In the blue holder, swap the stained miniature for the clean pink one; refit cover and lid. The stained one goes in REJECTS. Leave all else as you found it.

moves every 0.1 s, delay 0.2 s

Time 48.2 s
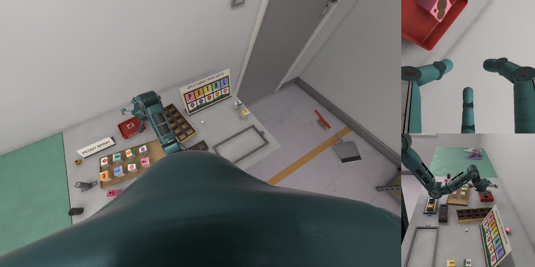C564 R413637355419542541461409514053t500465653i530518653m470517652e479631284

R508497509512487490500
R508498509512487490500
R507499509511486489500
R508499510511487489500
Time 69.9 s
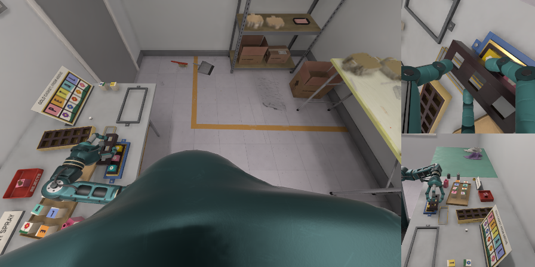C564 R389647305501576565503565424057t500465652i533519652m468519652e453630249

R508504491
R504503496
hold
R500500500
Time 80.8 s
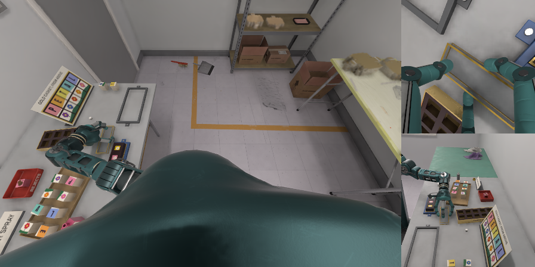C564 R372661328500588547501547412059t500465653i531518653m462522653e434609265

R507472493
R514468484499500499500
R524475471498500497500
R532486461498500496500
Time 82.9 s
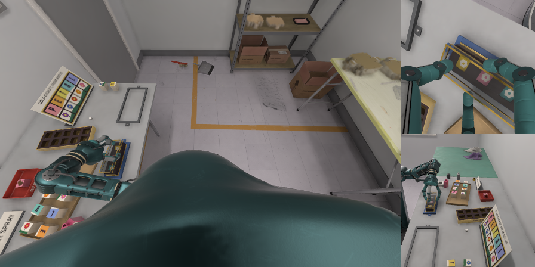C564 R395649301508591540496541409059t500465653i530517653m461522653e451628252

R501501499
R502500498
R503501497
R503502497500499502500
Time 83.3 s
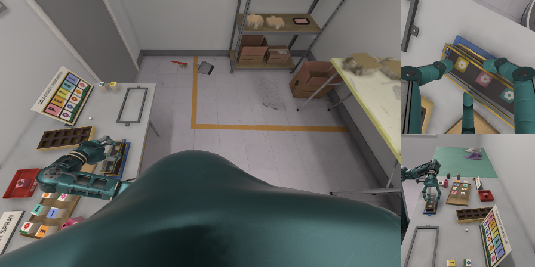C564 R395650301509592539496539408059t500465653i530517653m461522653e451628252

R503503499500500503500
R502504500500500503500
R501505501501500502500
R500506500502500502500
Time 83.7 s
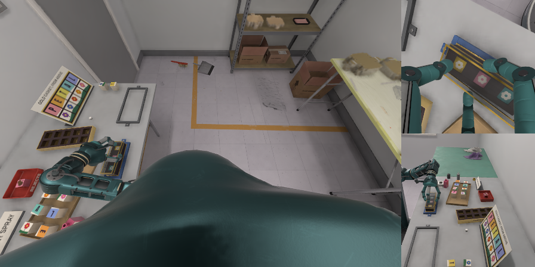C564 R396651300506592539495539408059t500465653i530517653m461522653e453629252

R500507500502500503500
R500507499502500503500
R500507499503500503500i501501500
R499506499503500502500i502501500
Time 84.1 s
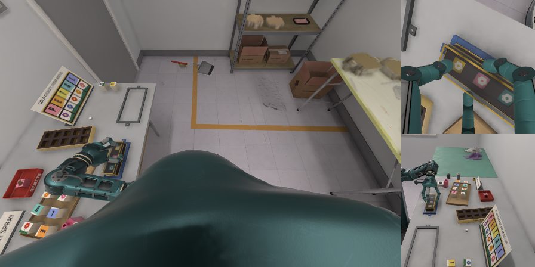C564 R396653300503591541494541409059t500465653i529517652m461522653e455631251

R499505499503500501500i502501501
hold
R500503500
Ri498499500
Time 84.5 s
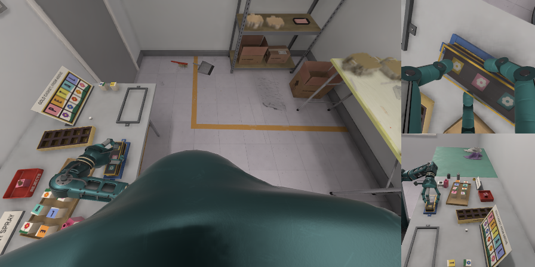C564 R396655300500589545493545411060t500465653i532518653m462522652e457632250

hold
Rm502499500
R500500501i499500500m501500500
Ri501500500m499500500
R500500501t500498500i502501500m499501500
Rt500497500i502501500m498501500
R499500501t500496500i503502500m498501500
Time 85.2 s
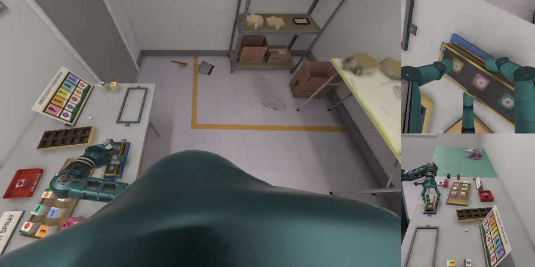C564 R396655300500589545492545411061t500465653i533519653m462522652e457632250

Rt500493500i506503500m495503500
Rt500492500i506503499m495503500
R499499500t500493500m497502500
R499497500m501500500
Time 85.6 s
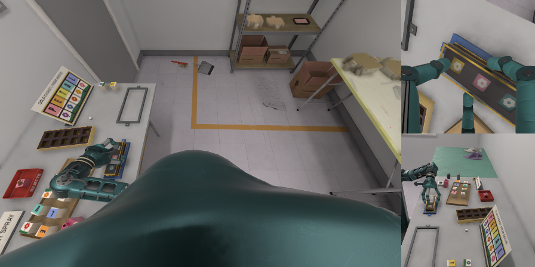C564 R396655300500589545492545411073t500458653i538522653m458524652e457632250

R499493500m503499500
R500490500m503498500
R500489499
R501493500
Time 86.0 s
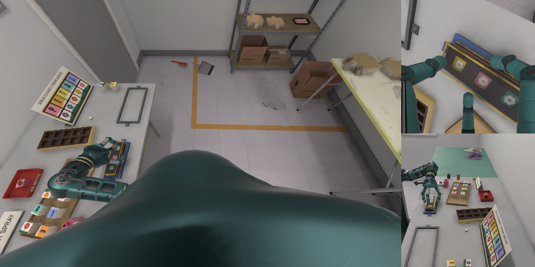C564 R396653300500589545493545411076t500454653i540523652m459524652e456631250

hold
hold
R500500500
Rt500503500i498499500m502499500
R500498500501499500500t500509500i493496500m507496500
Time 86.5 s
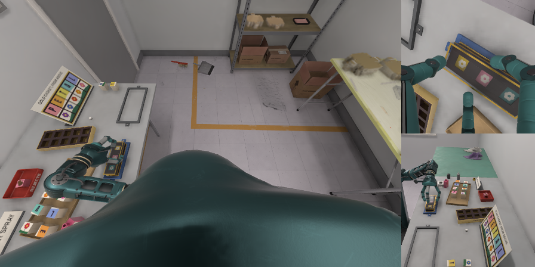C564 R396651300500589545492545411075t500454653i540523652m460523652e455631250

R499497502503499499500t500512500i490494500m510494500
R499497504504498499500t500512500i490494500m510494500
R499498505505498499500t500510500i490494500m511494500
R500499507506498499500t500505500i496498500m504497500
R500500507507497498500t500504500i496498500m504497500
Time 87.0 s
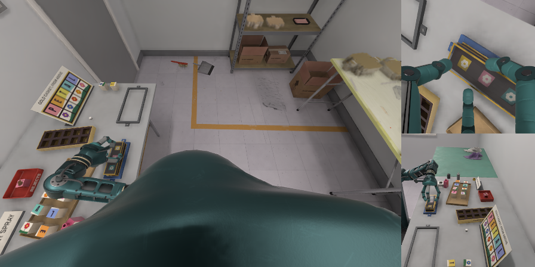C564 R395650301500588548494548412055t500465653i532518652m468518653e455631250

R500501507506497498500t500504499i496498499m504498499
R500501506505498499500t500511496i487492495m513492495
R499502505505498500500t500502500i498499500m502499500
R500503503504499500500t500497501m498501501
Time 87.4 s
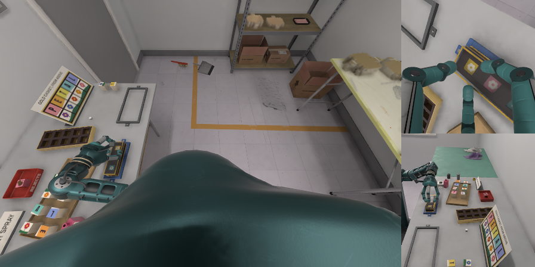C564 R395649304500583556499556417040t500473652i525514652m475514652e457632250

R500503501503499499500t500494502
R500503501
R500504501
R500506500
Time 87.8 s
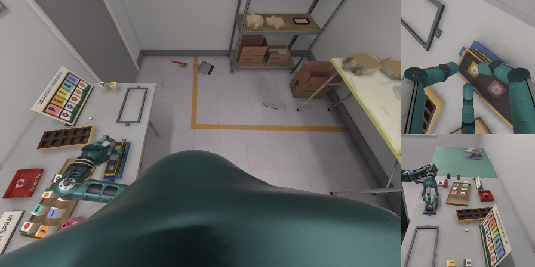C564 R395650306500580560501560420038t500473652i523513652m476514652e459633249

R500507500
R500508500i502501501
R500508500
R501508500
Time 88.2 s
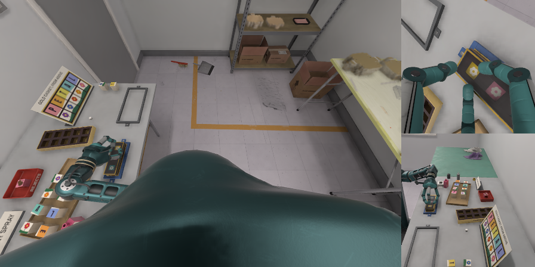C564 R395652306500580560501560420038t500472652i523513652m476514652e459633249

hold
Ri503502501
R500507501i504502502m498501502
Rm497502502
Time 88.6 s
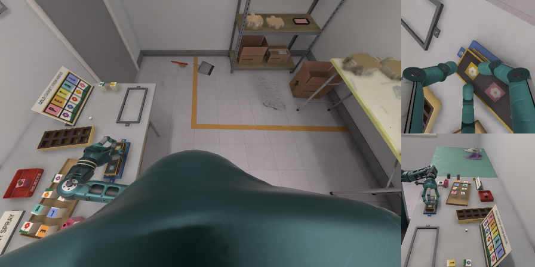C564 R395653306499579561501561421037t500472652i522513651m477513651e459633249

R500505500t500497500i508504502m494504502
R500496500t500491500i514508502m487507502
R500486498t500486500i521512501m480512501
R500476490t500487500i523513500m478513500
R500472481i509505499m491505499
R500475474i499500499m500500499
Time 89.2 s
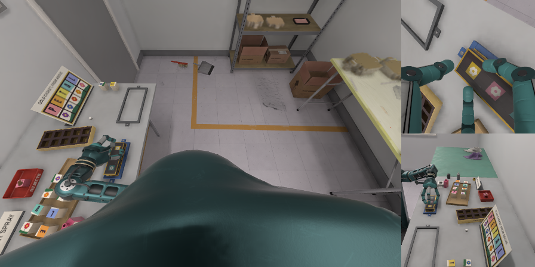C564 R395650305500580560501560420057t500464652i533519653m468518653e459633249

R500480472
R500485475i496497500m504498500
R500488479
R500491485
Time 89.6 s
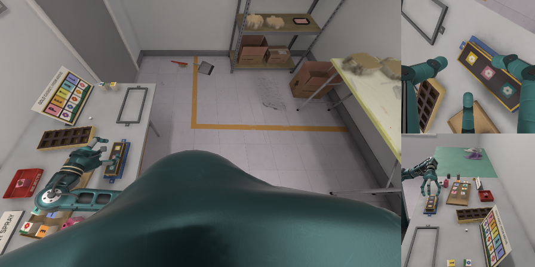C564 R395640296500580560501560420075t500456652i541523652m460523652e456632246

R500494490
R500497495
hold
hold
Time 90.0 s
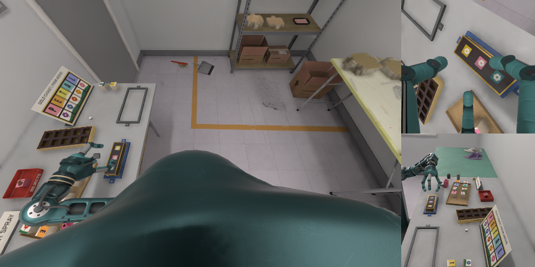C564 R395636289500580560501560420072t500456652i539522652m462522652e454631243

hold
hold
hold
hold
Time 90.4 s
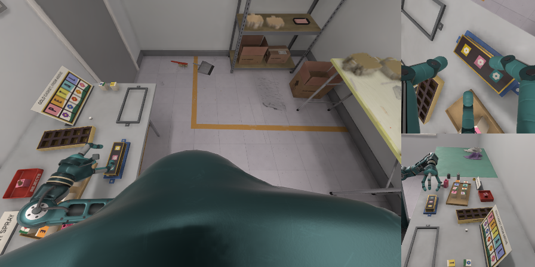C564 R395636289500580560501560420072t500456652i539522652m462522652e454631242

hold
hold
hold
hold
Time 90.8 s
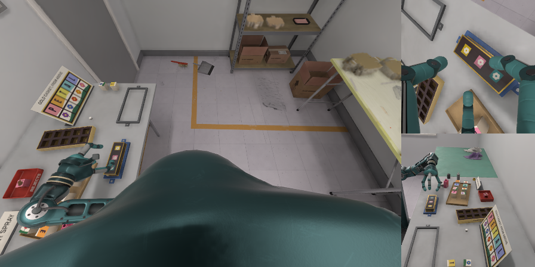C564 R395636289500580560501560420072t500456652i539522652m462522652e454631242

done
